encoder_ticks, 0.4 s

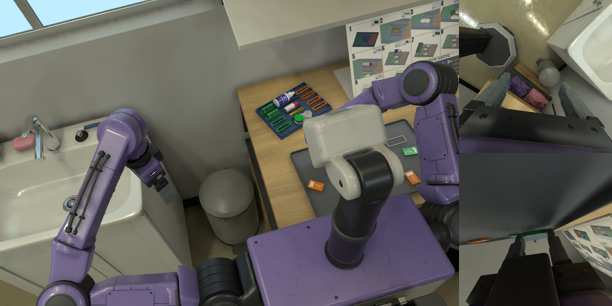R joints 123 13 31 108 -48 -112 19, 453 -290 830, 2 -84 -54, 100 3 0, 44. L joints 161 79 58 120 8 -157 52, 341 340 1081, 0 0 -100, 86 50 0, 93. Torso joints 645. Base. Camera -155 168 1827, 58 -2 -82, -23 -96 -14
3453,2199,2403,3276,1501,774,2261,44,3876,2950,2707,3412,2136,267,2638,93,645,0,0,2048

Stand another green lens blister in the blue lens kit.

3564,2259,2497,3266,1515,853,2335,40,3875,2950,2707,3411,2135,268,2636,93,645,0,0,2048
